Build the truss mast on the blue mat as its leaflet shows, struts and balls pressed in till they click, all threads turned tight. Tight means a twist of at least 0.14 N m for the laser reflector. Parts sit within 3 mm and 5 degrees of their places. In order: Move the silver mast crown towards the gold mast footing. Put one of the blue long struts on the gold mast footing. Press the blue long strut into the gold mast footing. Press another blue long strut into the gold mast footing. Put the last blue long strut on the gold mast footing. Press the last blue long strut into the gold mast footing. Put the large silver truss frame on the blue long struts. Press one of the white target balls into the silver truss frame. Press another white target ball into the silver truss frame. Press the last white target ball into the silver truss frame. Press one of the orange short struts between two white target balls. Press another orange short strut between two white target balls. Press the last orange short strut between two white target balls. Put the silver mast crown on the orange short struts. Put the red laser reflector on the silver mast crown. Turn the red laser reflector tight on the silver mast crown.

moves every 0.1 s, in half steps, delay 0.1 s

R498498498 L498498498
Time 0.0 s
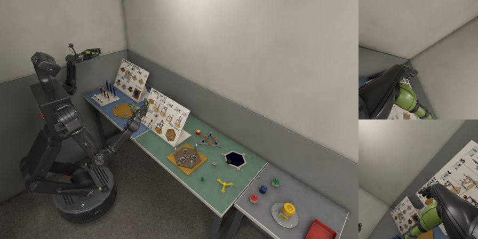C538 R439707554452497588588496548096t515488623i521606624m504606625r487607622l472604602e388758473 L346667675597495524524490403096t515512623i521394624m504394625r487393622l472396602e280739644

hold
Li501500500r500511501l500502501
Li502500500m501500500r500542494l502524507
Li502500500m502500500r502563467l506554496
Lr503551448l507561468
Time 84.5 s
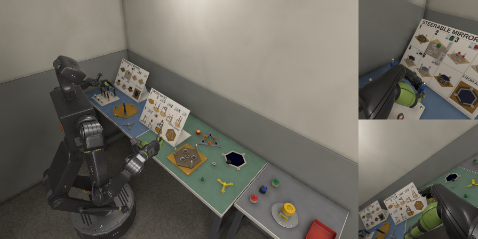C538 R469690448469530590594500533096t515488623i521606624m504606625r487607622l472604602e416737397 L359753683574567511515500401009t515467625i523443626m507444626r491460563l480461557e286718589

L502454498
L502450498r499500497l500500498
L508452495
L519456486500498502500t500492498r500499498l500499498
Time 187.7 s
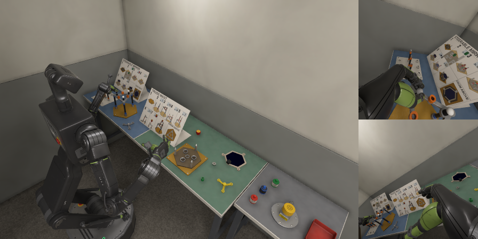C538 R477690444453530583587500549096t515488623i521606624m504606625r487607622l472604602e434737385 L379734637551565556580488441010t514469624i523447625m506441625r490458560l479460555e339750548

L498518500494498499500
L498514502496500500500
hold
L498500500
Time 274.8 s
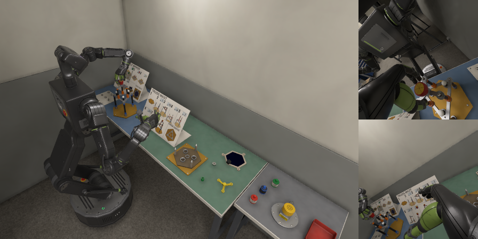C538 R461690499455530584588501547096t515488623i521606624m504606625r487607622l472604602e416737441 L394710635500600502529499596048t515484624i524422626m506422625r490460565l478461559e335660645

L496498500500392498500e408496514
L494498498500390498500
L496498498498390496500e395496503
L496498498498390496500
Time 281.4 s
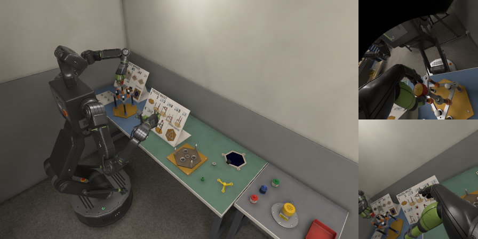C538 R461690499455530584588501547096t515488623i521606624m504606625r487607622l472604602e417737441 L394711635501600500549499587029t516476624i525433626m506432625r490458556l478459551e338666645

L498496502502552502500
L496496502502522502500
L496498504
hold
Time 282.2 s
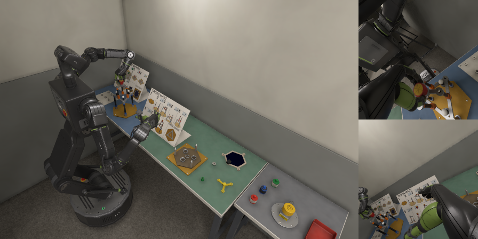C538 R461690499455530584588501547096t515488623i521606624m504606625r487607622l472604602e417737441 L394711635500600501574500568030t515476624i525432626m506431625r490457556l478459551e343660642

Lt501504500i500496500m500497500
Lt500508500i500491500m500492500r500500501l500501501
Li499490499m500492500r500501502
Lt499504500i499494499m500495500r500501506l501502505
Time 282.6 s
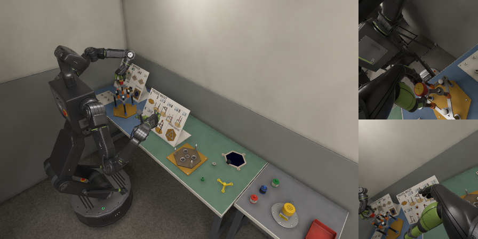C538 R461690499455530584588501547096t515488623i521606624m504606625r487607622l472604602e417737441 L394711635500600501573499568045t516484625i525423626m506423626r490458557l478459552e343660642

Li499499500r500501504l501501504
L496498502500494500500
L496500502500482500500i500501500r500500502l500499503
L496500500500462498500e477496506
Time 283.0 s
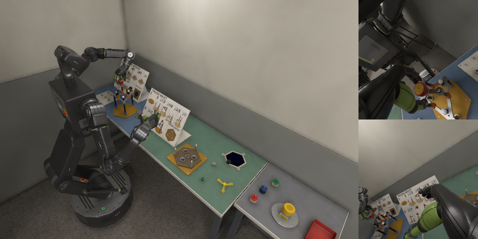C538 R461690499455530584588500547096t515488623i521606624m504606625r487607622l472604602e417737441 L394710635500600501571499570048t515485624i524422626m506422625r490459561l479460555e342660643

L496500500500430498500r500500502
L494498499500404498500r500500502l500500501
L494498499498394498500r500500502e414502519
L494498499498394496500r500500502l500501501
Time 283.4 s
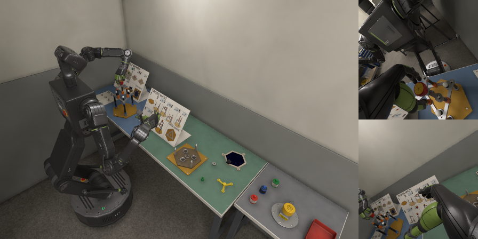C538 R461690499455530584588501547096t515488623i521606624m504606625r487607622l472604602e417737441 L394711635500600502523498597048t515485624i524422625m506422625r490459564l478460558e329661646

L496498498500394496500e401496508
L498498498500392498500r500500501
L498498498498392498500l501500501e402492494
L496498498498396496500
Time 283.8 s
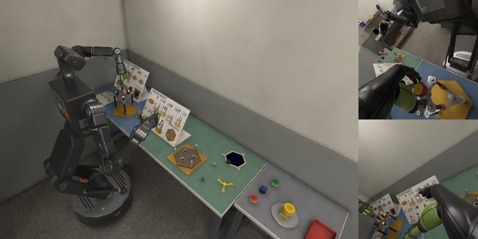C538 R461690499455530584588500547096t515488623i521606624m504606625r487607622l472604602e417737441 L393711635499600501439499579048t515485624i524422625m506422625r490459566l478461559e308659646

L496498498500402496500
L498498498500408498500e443476481
L500498498500416498500
L500498500500422498500
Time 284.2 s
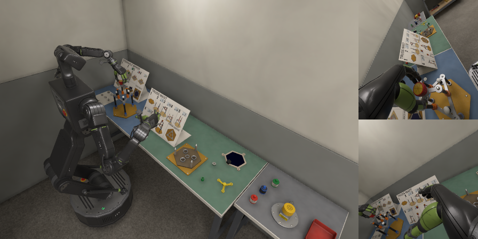C538 R461690499455530584588500547096t515488623i521606624m504606625r487607622l472604602e417737441 L393711635500600501403500523048t515485624i524422625m506422625r490459566l479461560e296655643

L498500500500424498500
L498498500500426498500e501478492
L500498500500426498500e514496503
L500498502500422500500e531510513
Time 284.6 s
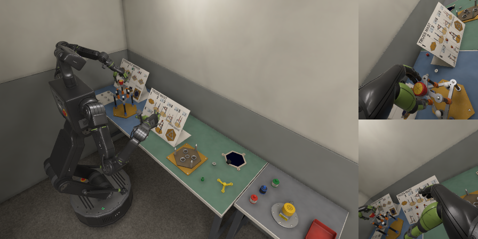C538 R461690499455530584588500547096t515488623i521606624m504606625r487607622l472604602e416737441 L393711634501600500403501476048t515485624i524422625m506422625r490459566l479461560e296651641

L500498502500412500500e551502512
L502498502500402498500
L502498500500396498500
L500498500500394500500e608452485
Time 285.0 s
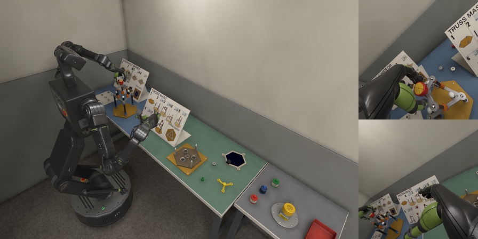C538 R461690499455530584588500547096t515488623i521606624m504606625r487607622l472604602e417737441 L394711635501600500447500415048t515485624i524422625m506422625r490459566l479461560e310648642

L500498500498392500500
L500500500498392500500e607460469
L498500500498392502500
L496498502500394502500e587484469
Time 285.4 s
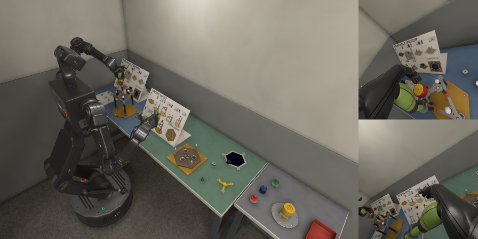C538 R461690499455530584588500547096t515488623i521606624m504606625r487607622l472604602e417737441 L394711635502600499513499401048t515485624i524422625m506422625r490459566l479461560e331640637

L496498500500408502500
L498498500498428502500e548496480
L498498500498458500500
hold
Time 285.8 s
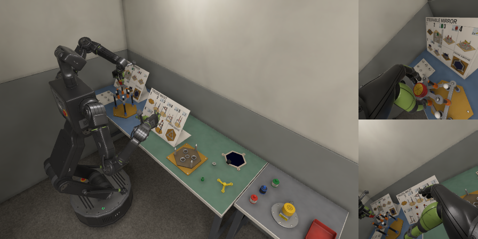C538 R461690499455530584588501547096t515488623i521606624m504606625r487607622l472604602e417737441 L394711635501600499569499428048t515485624i524422625m506422625r490459566l479461560e342639633

L496498500500498500500
hold
Lt500495500i500505500m500505500
hold
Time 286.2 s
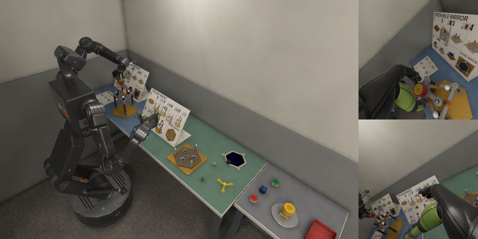C538 R461690499455530584588500547096t515488623i521606624m504606625r487607622l472604602e417737441 L394711635501600499570499429047t515484624i524422625m506422625r490459566l479461560e342639633

Lt500495500i500505500m500505500
Lt500496500i500505500m500505500
Lt500496500i500504500m500505500
Lt500496500i500505500m500505500
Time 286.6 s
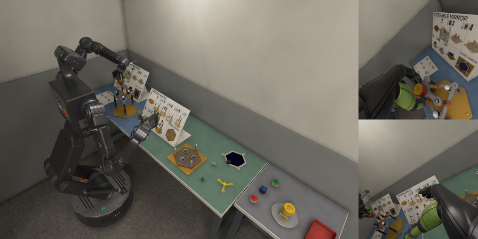C538 R461690499455530584588500547096t515488623i521606624m504606625r487607622l472604602e417737441 L394711635501600499570499429034t515479625i524429625m506429626r490459566l479461560e342639633

Lt500495500i500505500m500501500
Lt500499499i499500500m500501499
Lt500490498i499504499m500506498r500500499l500500499
Lt501480494i499508497m500511496r500500497l500500497
L496498502500502500500t502474492i499512496m500514495
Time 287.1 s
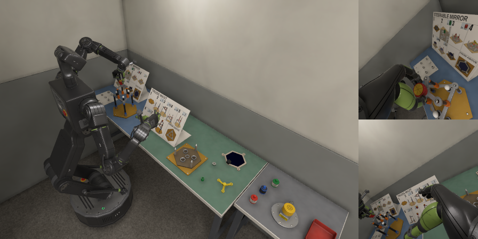C538 R461690499455530584588501547096t515488623i521606624m504606625r487607622l472604602e417737441 L394711635501600499570499429029t515476624i524432625m506431625r490459565l479461558e342639633

L496498500500514500500r500500497l501500497
L496498500500530500500i498512497r500500497l501499498
L496498500500560500500l501499498e467490507
L496498500500586500500r500500497l500500498
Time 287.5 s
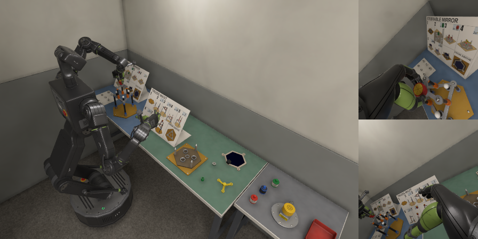C538 R461690499455530584588500547096t515488623i521606624m504606625r487607622l472604602e417737441 L394711634500600499543499410028t515475624i524432625m507431625r490459561l479460555e338638634

L496500500500598500500
L496500502500600500500r500499497l500500498e416512523
L496500502500600500500
L496500500500602500500e398532524
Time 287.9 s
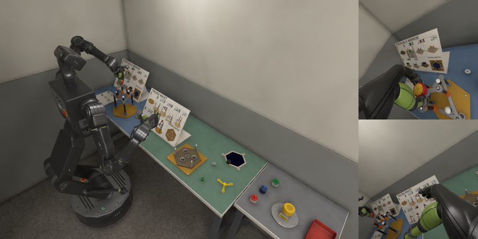C538 R461690499455530584588500547096t515488623i521606624m504606625r487607622l472604602e417737441 L394711634500600499470499405028t516475624i524432625m507431625r490459558l479460553e321641639

L496500500500602500500r500499498l500499498
L496500502500600500500
L496500502500596500500e415550509
L496500502500590500500r499499499l500499500
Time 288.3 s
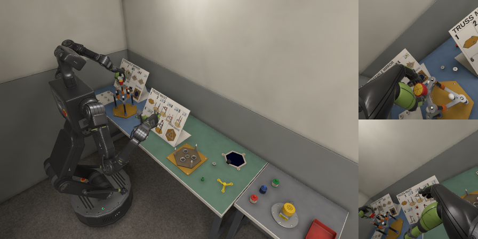C538 R461690499455530584588500547096t515488623i521606624m504606625r487607622l472604602e417737441 L393711634500600501414500449028t516475624i524432625m507431625r490458556l478459551e301651642

L498500502498584500500
L498500502498582500500
L498500502498580500500
L498498500498580502500
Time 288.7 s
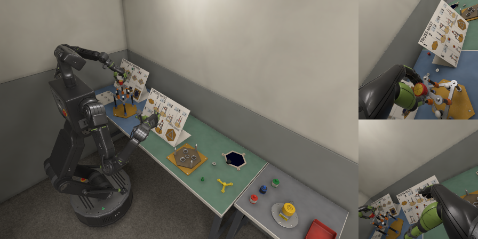C538 R461690499455530584588500547096t515488623i521606624m504606625r487607622l472604602e417737441 L393711634500600501400500507028t516475624i524432625m507431625r490457556l478458551e294658644

L500498500498580502500
L500498500498586502500
L498498502498596500500
L500498502498602500500e571510514
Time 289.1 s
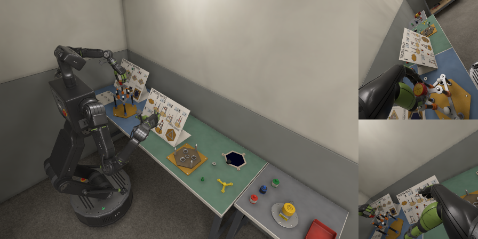C538 R461690499455530584588500547096t515488623i521606624m504606625r487607622l472604602e417737441 L393711635501600501425500566028t516475624i524432625m507431625r490457556l478458551e301663646

L500498500500602502500
L500498500500602502500
L500498500500602502500e596500500
L500498502500602502500
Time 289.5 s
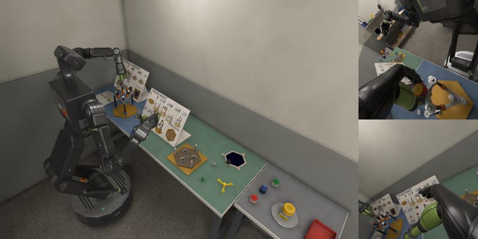C538 R461690499455530584588500547096t515488623i521606624m504606625r487607622l472604602e417737441 L393711635501600501490499600028t516475624i524432625m507431625r490457556l478458551e320664648

L500498502502602504500
L500498500502592504500e584494483
L500498500502578502500t497476492i499512497m499512496
L498498502502554502500t494476492
